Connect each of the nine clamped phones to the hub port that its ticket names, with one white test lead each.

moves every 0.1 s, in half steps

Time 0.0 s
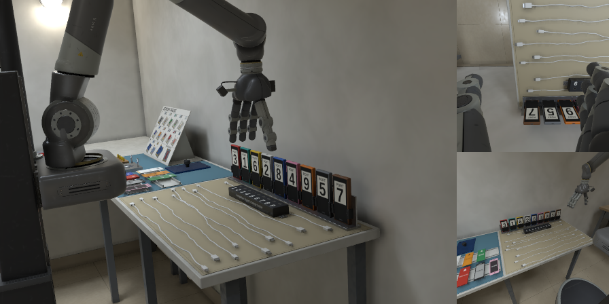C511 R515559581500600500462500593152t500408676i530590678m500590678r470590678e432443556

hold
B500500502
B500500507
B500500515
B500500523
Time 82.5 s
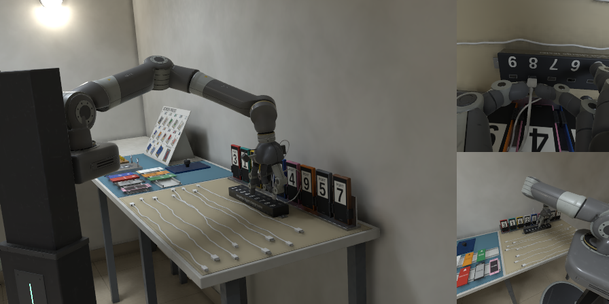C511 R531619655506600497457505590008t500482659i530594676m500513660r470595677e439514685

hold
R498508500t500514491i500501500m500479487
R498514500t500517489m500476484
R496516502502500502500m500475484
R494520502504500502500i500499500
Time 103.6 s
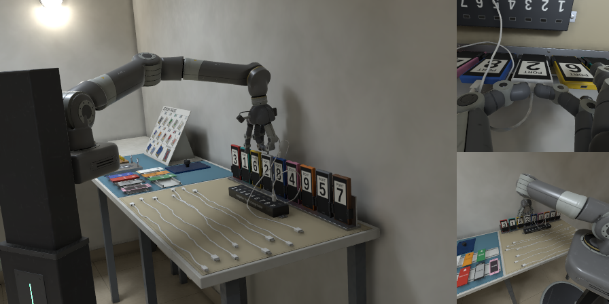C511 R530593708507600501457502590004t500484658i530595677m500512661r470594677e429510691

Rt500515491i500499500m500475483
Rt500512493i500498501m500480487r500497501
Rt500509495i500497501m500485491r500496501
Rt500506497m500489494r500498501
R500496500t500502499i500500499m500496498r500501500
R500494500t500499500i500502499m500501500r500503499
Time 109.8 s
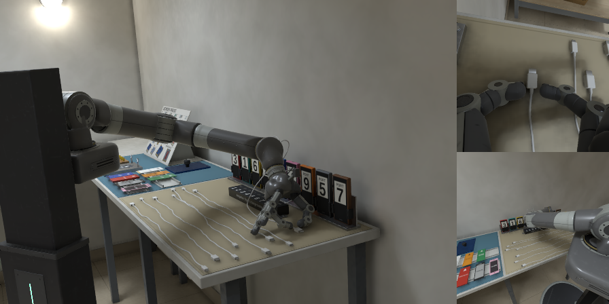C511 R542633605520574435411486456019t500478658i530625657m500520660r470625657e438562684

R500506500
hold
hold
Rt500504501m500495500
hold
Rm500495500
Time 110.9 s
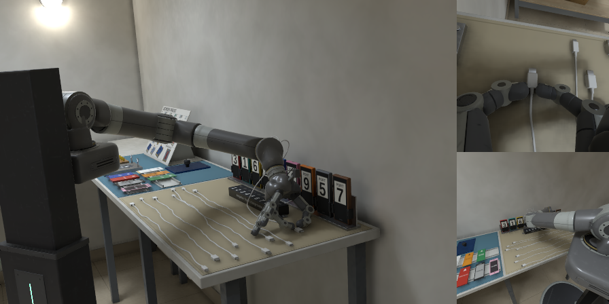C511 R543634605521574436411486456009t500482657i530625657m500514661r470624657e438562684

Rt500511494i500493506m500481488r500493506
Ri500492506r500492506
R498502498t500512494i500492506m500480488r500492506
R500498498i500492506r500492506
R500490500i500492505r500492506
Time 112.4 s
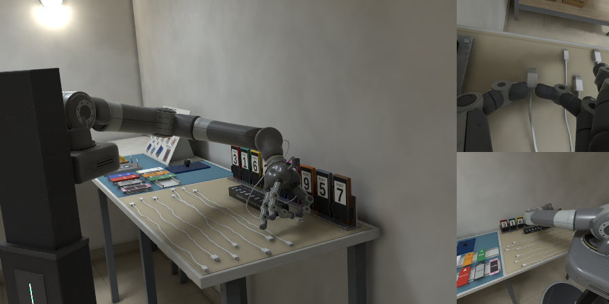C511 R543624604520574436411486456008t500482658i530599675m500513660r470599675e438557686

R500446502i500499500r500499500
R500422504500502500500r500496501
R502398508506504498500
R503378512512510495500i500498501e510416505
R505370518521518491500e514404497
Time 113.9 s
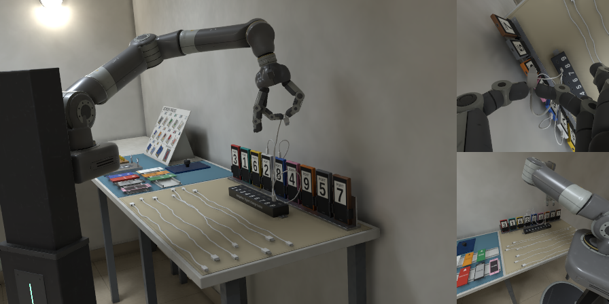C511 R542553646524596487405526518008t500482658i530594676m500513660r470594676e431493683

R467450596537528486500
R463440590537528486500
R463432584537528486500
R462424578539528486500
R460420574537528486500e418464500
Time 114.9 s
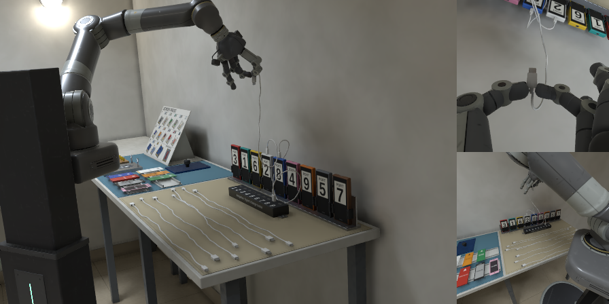C511 R521522690555579528439515578008t500482658i530594676m500513660r470594676e383478687

R458602546531526488500e416564536
R471626524523520489500e440566533
R477634513514512493500e464564530
R481636509508506496500e484566529
R484634507e496568530
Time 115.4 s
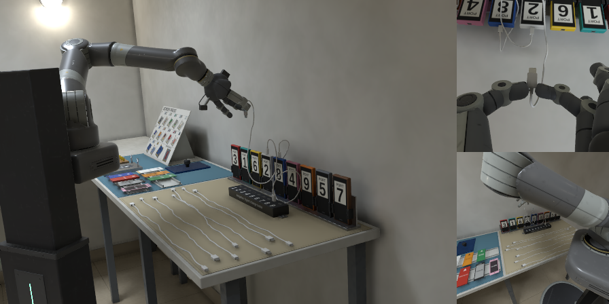C511 R512552700568566532456501590008t500482658i530594676m500513660r470594676e369496696

R486634503e502576530
R488636501e506582528
R490636501e507588526
R490634499e507592522
R490624497e507590516
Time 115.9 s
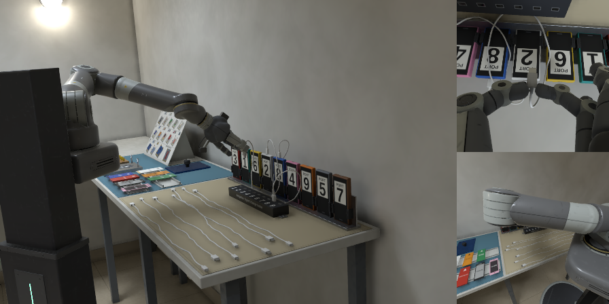C511 R508593701568566532457500590008t500482658i530594676m500513660r470594676e370519704

R492608498e505582510
R494586500e508566504
R496564500t500514491m500480488r500500501e502550504
R498542498t500512492i500499500m500482490r500499501
R498526498t500509494i500497501m500487494r500497502
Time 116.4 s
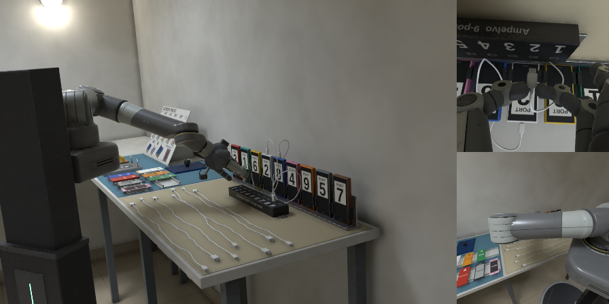C511 R507614701568566533456500590008t500482658i530594676m500513660r470595676e371536705

R498514500t500507495i500498501m500490495r500498501
Ri500500501
R500500500i500501500r500501499
hold
hold
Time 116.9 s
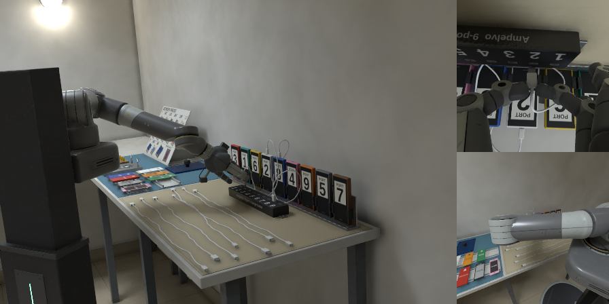C511 R507617701568566533456500590008t500482658i530593677m500514661r470593677e371537705

R502504502504494502500
R504508502508488504500
R504510498i500501499r500501500
R500506498
R496506502t500506496m500491495
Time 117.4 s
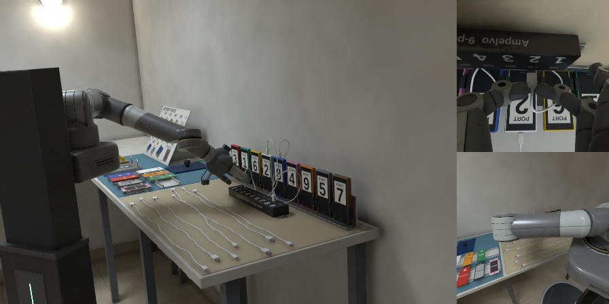C511 R507619701565566538452496587008t500482658i530594676m500514661r470595676e376538706

hold
R500504500
hold
hold
hold
hold
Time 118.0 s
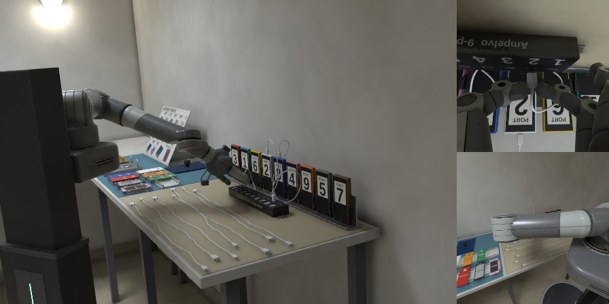C511 R507619701565566538452497587008t500482658i530594676m500514661r470595676e375538706

R502500500498500508500t500507496m500489494
R502500500493502516500t500508495m500487493
R502500500487502521500t500505497m500491495r500499500e532452500
R502500500483502525500
R502500502483504527500t500506497
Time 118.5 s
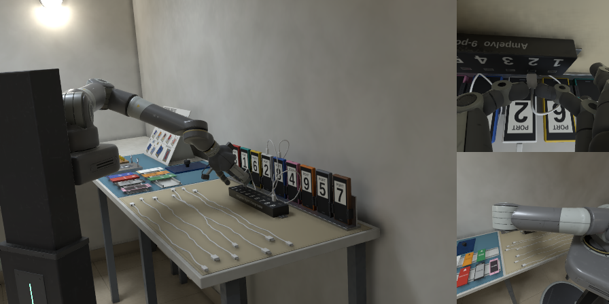C511 R507620701554578532453497588008t500482658i530594676m500514661r470594677e382528706

R504498502483504527500t500507496m500489494r500501500
R504498500481504527500t500506496m500490494
R502500502479504527500t500505497m500491495
R502500502481502527500
R502502500481502527500t500506497e542494496
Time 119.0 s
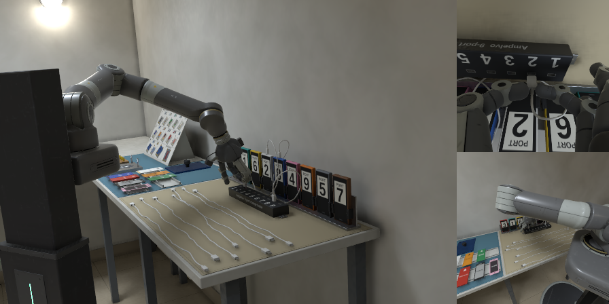C511 R507619702533593515456501590008t500482658i530594676m500514661r470595676e394517704

R502502500481502527500t500505497
R502502502483500527500m500492496
R502504502485500527500t500506496m500490494
R504504500487500527500t500508496m500488494
R502502500491500518500t500509495m500486493
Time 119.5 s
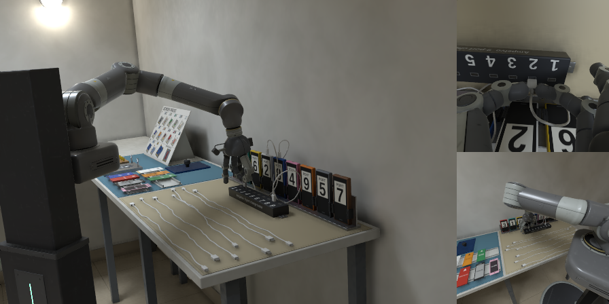C511 R507619702509600500456504590008t500482658i530594676m500514660r470595677e408517701

Rt500510494m500485491
Rt500511493m500483490
hold
Rt500510494m500485492
R500504500t500513492i500501500m500480488
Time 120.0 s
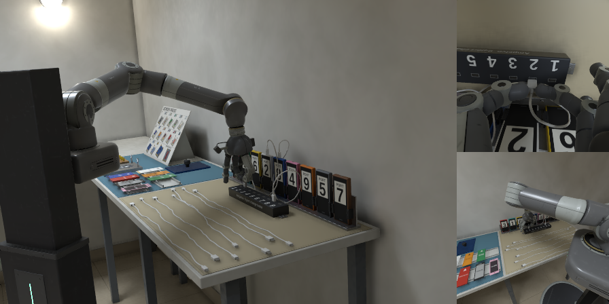C511 R507619701506600498456504590008t500482658i530594676m500514660r470595677e410517700

R500508500t500516489m500476484
R500512500m500475484
R498516500t500517490
R496520500m500474484
R496522500
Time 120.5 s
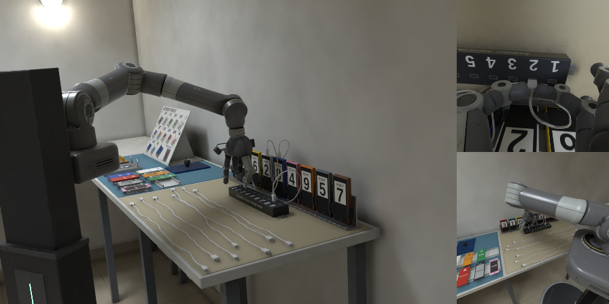C511 R507620701507600498456504590008t500482658i530595676m500514660r470595677e410517701

R498524500
R500520502
R500524502
R504524504
R504522504
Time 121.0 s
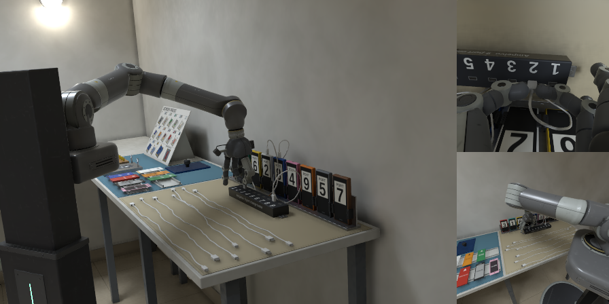C511 R507622701507600498456505590009t500482658i530595676m500514659r470595677e410518701

R504518504
R502512502
R500508502
R500504502
hold
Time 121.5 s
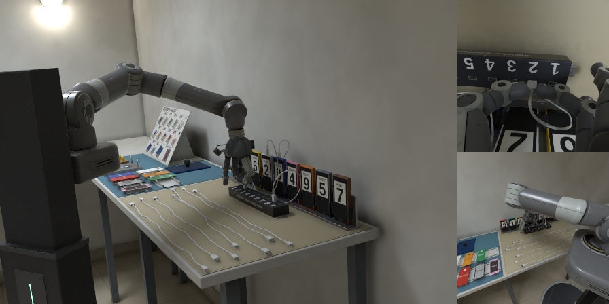C511 R507621701506600498456505590008t500482658i530595676m500513660r470595677e410518701

hold
R500502502t500511494m500482490
R500498502t500503499m500495498
R500494502t500499500m500501500
R500486500t500498500m500503500
R500474500t500496499m500504500
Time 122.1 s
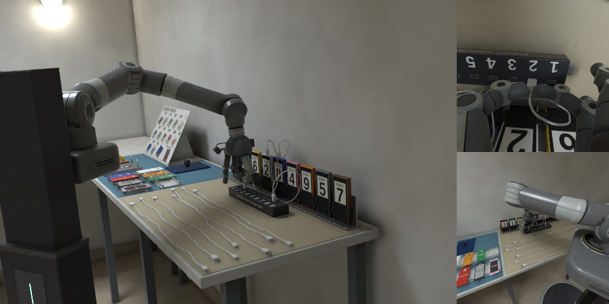C511 R507619701506600498456504590010t500481659i530595676m500514660r470595677e410516700

R500466500t500498499i500508496m500504500r500509496
R498454502i500517491m500503500r500517491e492478498
R498440502t500501500i500519489r500523486e490470495
R498428500i500516489r500519487e490460491
R498418500i500513490r500511492e491456489
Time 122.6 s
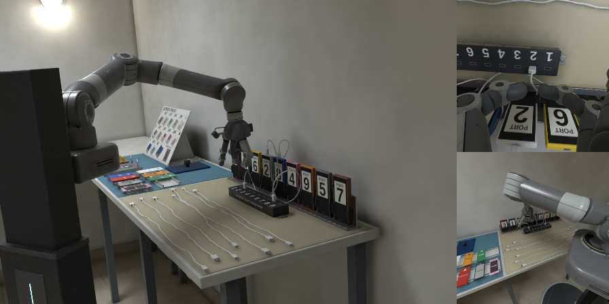C511 R506603702506600498456504590015t500479658i530615664m500518660r470619662e407508699

R498410500i500510492r500507494e489452487
R496412500i500507494r500505496e489452485
R490426497e487460487
R486442493
R486464493i500501499r500502498
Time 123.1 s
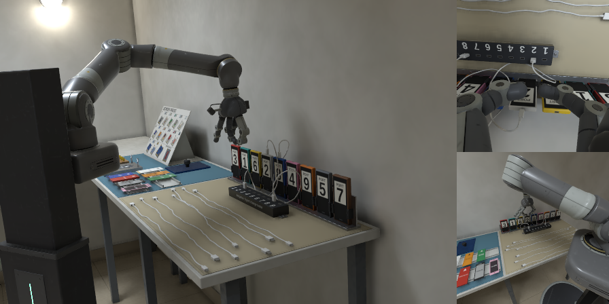C511 R504584701506600499456504590015t500480658i530624657m500518660r470623659e403497696

R490480493
R494492498
hold
hold
R500502498
R498500494
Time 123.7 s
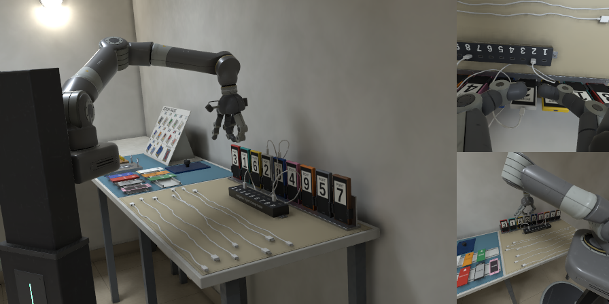C511 R503581700506600498456504590015t500480658i530624657m500518660r470623659e401495695

R491496474
R489494447
R499504412498498502500
R512516386494492504500
R522524379485482509500e548520499
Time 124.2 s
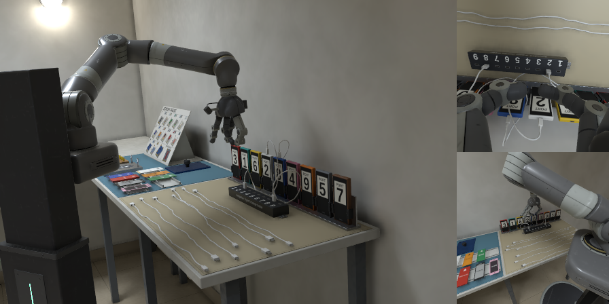C511 R502582685505600497455505589015t500480658i530624657m500518660r470623659e403492694

R528528383479472515500e566536500
R530530391475466519500
R529532397475464519500
R529532403475462519500
R529530409477460517500
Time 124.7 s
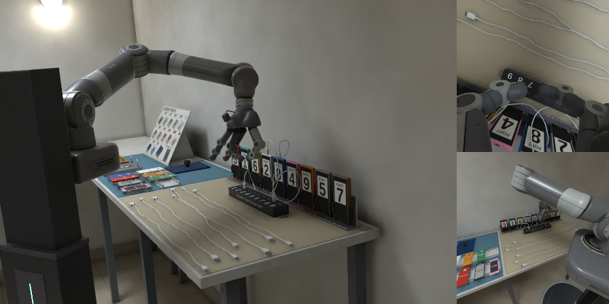C511 R510590651493597475427512567015t500480658i530624657m500518660r470623659e421503693

R529530413479460515500
R526530417479460515500
R524528423481460515500
R524528427481458513500
R524528429481458513500
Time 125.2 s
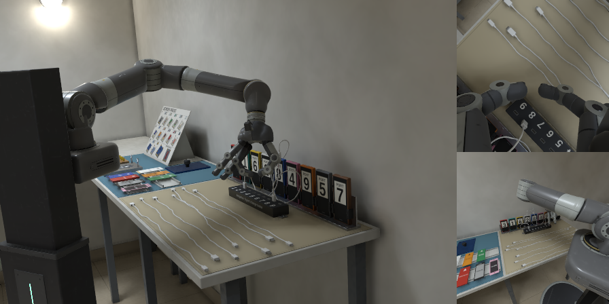C511 R517598628492589455405507531015t500480658i530624657m500518660r470623659e431517692

R522528433483458513500e510558505
R521530435483456511500
R519530437483456509500
R519528439483456509500
R519530439483456509500
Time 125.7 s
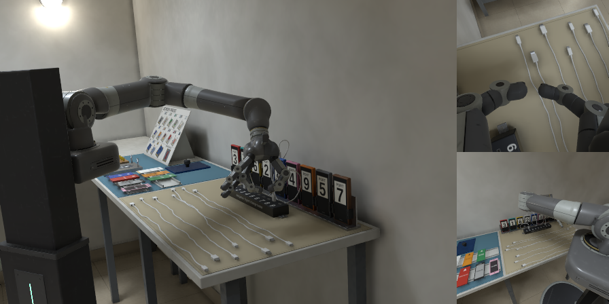C511 R522606610503581441401496490015t500480658i530624657m500518660r470623659e433531692

R521536437483456509500
R522540433484458507500
R524544431488468503500
R523548435494482502500
R518546455498492500500
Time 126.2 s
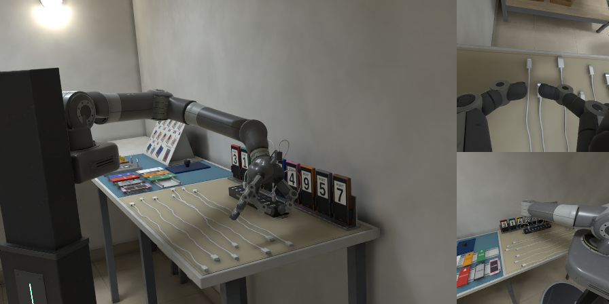C511 R529618591517574435409485461015t500480658i530624657m500518660r470623659e437543689

R509536476
R502520492
hold
hold
hold
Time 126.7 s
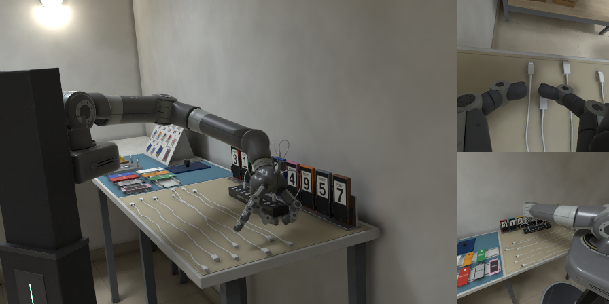C511 R530623588518574435410486459015t500480658i530624657m500518660r470623659e440546687

R502504494
R507514482
R512530469500498500500
R514542463
R509538472500498500500
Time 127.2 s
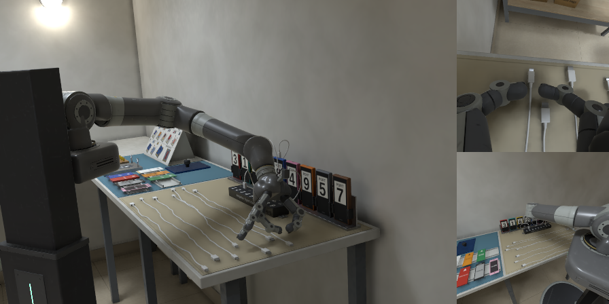C511 R532629582518574435410486459015t500480658i530624657m500518660r470623659e444549683

R503526484
R502516494
R500512498
R500508500
R500506500
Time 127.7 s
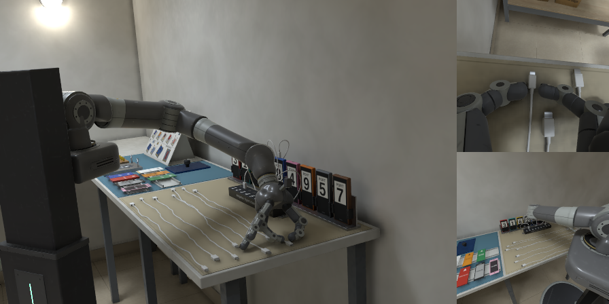C511 R533633579519574435410486458014t500480658i530624657m500518660r470623659e446552682

hold
hold
Rt500503501m500495500r500502498
Rt500504501
Rm500495500
Rt500504501m500495500
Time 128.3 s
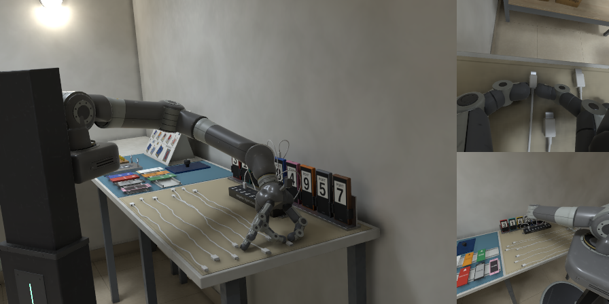C511 R533634580519574435410486458006t500484657i530624657m500513660r470622660e446552682

Rm500495500
Rt500500499m500497498
Rt500504496i500495504m500490493r500499500
Rt500508494i500493506m500483489r500496503
Rt500510494i500492506m500482488r500493506
